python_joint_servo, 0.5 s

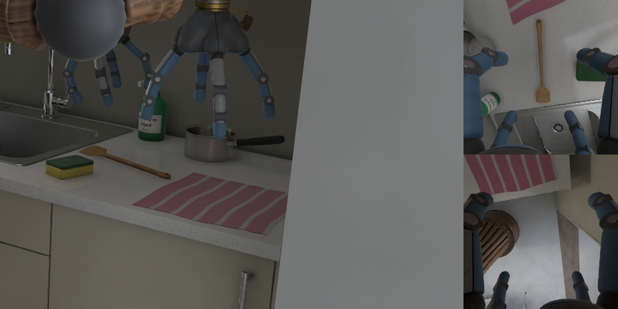R joints 53 92 -76 106 94 -98 153, 675 -267 257, 7 5 -100, -17 -98 -6, 195, tips 0 -110 179, 109 0 179, 0 109 179, -109 0 179. L joints -56 90 83 127 -77 -93 0, 619 255 189, 29 -4 -96, -32 -94 -6, 153, tips 0 90 179, 83 0 179, 0 -83 179, -83 0 179. Torso joints 347. Camera 209 -1531 535, 37 89 -26, 93 -35 10
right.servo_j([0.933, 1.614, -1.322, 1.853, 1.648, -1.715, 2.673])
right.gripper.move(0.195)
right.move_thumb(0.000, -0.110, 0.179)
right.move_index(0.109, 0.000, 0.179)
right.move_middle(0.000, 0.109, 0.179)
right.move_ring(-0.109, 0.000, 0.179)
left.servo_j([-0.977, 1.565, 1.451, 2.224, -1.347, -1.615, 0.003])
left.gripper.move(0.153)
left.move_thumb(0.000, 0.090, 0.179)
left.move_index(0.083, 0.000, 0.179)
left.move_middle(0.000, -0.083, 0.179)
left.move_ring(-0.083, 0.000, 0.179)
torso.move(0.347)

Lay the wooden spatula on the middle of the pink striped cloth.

right.servo_j([0.946, 1.629, -1.330, 1.860, 1.670, -1.708, 2.672])
left.servo_j([-1.118, 1.474, 1.603, 2.293, -0.985, -1.424, 0.103])
left.gripper.move(0.128)
left.move_thumb(0.000, 0.075, 0.179)
left.move_index(0.061, 0.000, 0.178)
left.move_middle(0.000, -0.061, 0.178)
left.move_ring(-0.061, 0.000, 0.178)
torso.move(0.346)
